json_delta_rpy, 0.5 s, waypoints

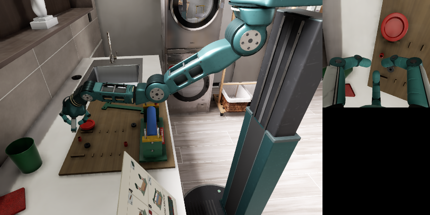R 746 -121 102, 25 -10 -96, -90 35 -27, 27, tips 0 -22 136, 19 11 136, -19 11 136. Base. Camera 408 619 672, -7 -83 -56, -99 10 -2

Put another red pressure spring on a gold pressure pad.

{"arm": {"position": {"x": -0.2, "y": -0.1, "z": -52.8}, "rotation": {"roll": 0.0, "pitch": 0.0, "yaw": -0.3}, "thumb": {"thumb_x": 0.0, "thumb_y": 0.8, "thumb_z": 0.0}, "index": {"index_x": 0.0, "index_y": 0.1, "index_z": -0.1}, "middle": {"middle_x": -0.1, "middle_y": 0.1, "middle_z": -0.1}}}
